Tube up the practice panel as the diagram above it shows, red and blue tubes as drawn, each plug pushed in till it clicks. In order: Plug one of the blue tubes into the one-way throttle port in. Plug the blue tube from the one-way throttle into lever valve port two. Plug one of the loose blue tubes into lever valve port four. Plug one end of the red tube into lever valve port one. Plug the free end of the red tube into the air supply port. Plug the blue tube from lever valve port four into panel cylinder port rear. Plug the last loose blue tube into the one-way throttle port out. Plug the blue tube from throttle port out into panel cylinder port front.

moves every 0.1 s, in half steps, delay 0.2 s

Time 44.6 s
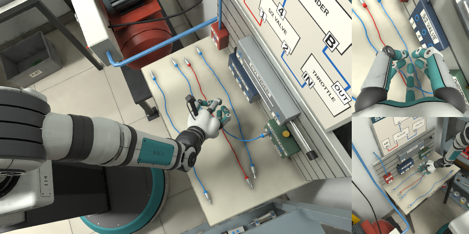C571 R502692314539559571575525438019t500481645i516495644m510514644r490514644l483495644e434563265

R458512560492462503500t500498501i503499501m502502501r499502501l497499501
R456512560492464503500t500502499i498501499m499498499r502498499l502500499
R456512560492464503500t500497502i506498503m503504503r497505503l495498503
R457514562492462501500
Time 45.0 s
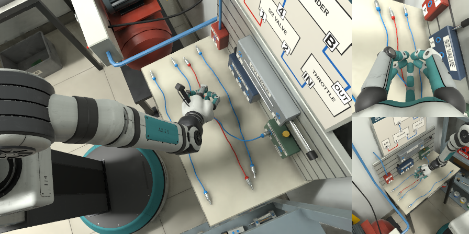C571 R492695327517564575588523460018t500482645i515495644m510513644r491513644l484495644e434564271

R457514562492462501500
R456514562492462499500
R456514562494464499500
R460516560496466500500
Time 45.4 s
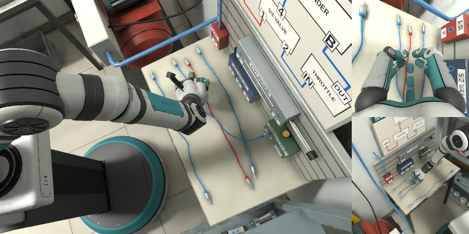C571 R482699340496569572596522484024t500480646i519494646m512516646r488516646l481494646e434567279

R462516554496468500500
R469512545498472500500
R474510534500478500500
R484506520500486500500
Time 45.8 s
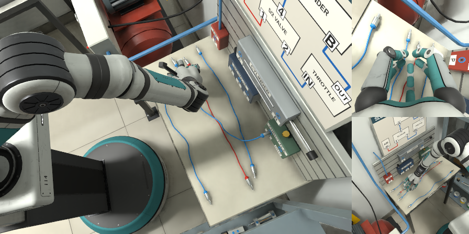C571 R473703353479572566597522507024t500480646i520494646m512516646r488517646l481494646e434572289

R489502511500492500500
hold
R498498500
hold
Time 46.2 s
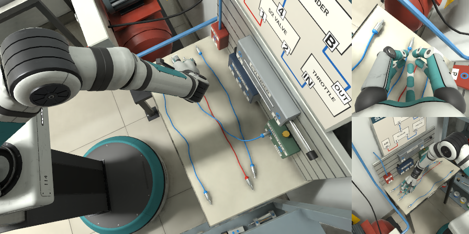C571 R470704357473572564596522517024t500480646i520494646m512516646r488517646l481494646e434575293

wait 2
R493506513
R487516531
R482522536
R483524532
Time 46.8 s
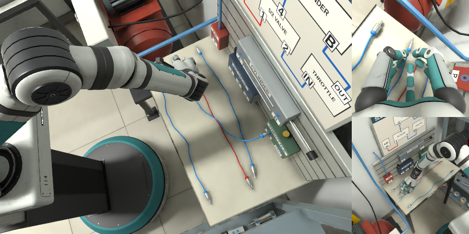C571 R469706360473572564596522517024t500480646i520494646m512516646r488517646l481494646e434576294

R490524521
R493522511
R496514504
R498508500t500502500i499500500m499500500r501499500l501500500
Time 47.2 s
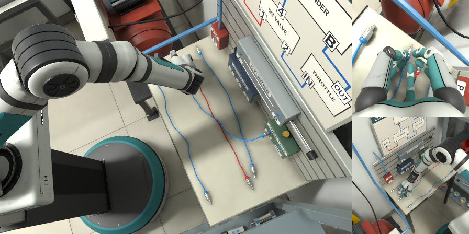C571 R467711366473572564596522517024t500480646i520494646m512516646r488517646l481494646e433581299

R498506498t500505500i496501500m497497500r502496500l504501500
R498506498i493502501l506503501
Rt500505500i496501500m498496500r501497501l502502501
Rt500505500i495502500m498496500r501497501l502502501
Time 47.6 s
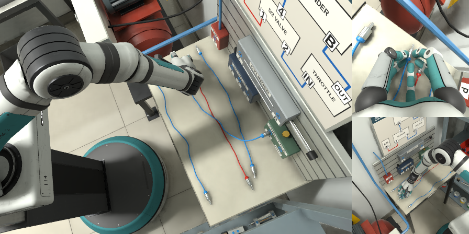C571 R466713366473572564596522516019t500483647i518494646m511515646r491514646l485494645e434583299

R498498500i495502499m498496500r501497501l502502500
R498494498t500503500m497496500l502502501
R498488498t500504498i494502497m496496497r502495497l505503497
R498482498t500509495i489504493m493491493r506490493l512505493
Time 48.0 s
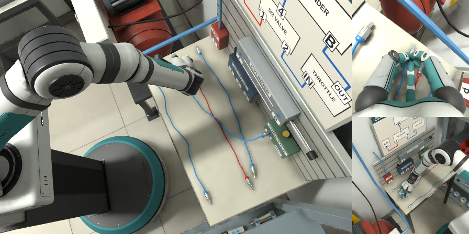C571 R466714367473572564596522516010t500487647i512496647m508511647r493511647l488495647e434583299

R498472498t500501500i499500500m499499500r500497500l502502500
R498464498
R498458498
R498458498l502502499
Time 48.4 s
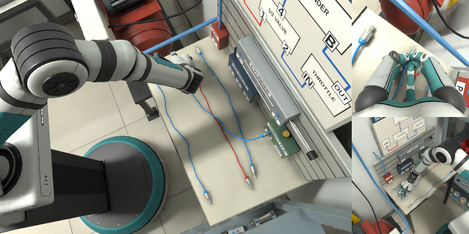C571 R466709367473572564596522516008t500489647i511497646m507510646r493511647l489496647e433580299

R498466498r501496498
R498478498l503502498
Rr501496498
Rr501496498
